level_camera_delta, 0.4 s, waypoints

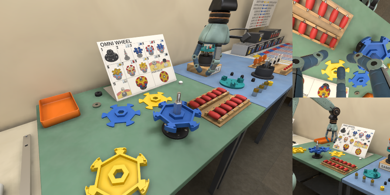R 214 179 494, -7 100 -5, -82 -9 -56, 36, tips 0 -38 147, 18 10 147, -16 9 147. Base. Camera 376, -1 51 86, 100 2 0

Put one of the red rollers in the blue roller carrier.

R622505610496499506497t500500500i498499500m501500500
